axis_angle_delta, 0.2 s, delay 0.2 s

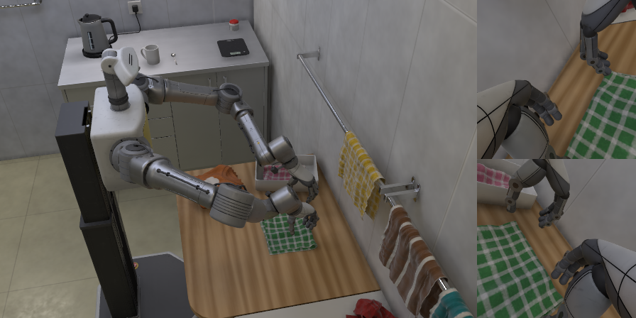R 635 -273 96, -7 -4 -100, 89 45 -8, 55, tips 13 15 134, 25 86 135, 6 86 135, -11 86 131. L 684 -115 96, -7 4 -100, -85 51 9, 55, tips 13 -15 134, 25 -86 136, 7 -86 135, -12 -87 131. Base. Camera 240 -1406 1400, 12 76 -63, 98 -18 -3

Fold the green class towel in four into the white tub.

right position: -2.9 0.9 0.5; rotation: 0.18 -0.26 0.95 10.1; gripper: 5.5; thumb: 0.0 -0.1 0.0; index: 0.0 0.0 0.0; middle: 0.0 0.0 0.0; ring: 0.0 0.0 0.0
left position: -0.6 -1.6 0.5; rotation: -0.18 -0.18 -0.97 13.0; thumb: 0.0 0.0 0.1; index: 0.0 0.0 0.0; middle: 0.0 0.0 0.0; ring: 0.0 0.1 0.0
base: 0.0 0.0 0.0
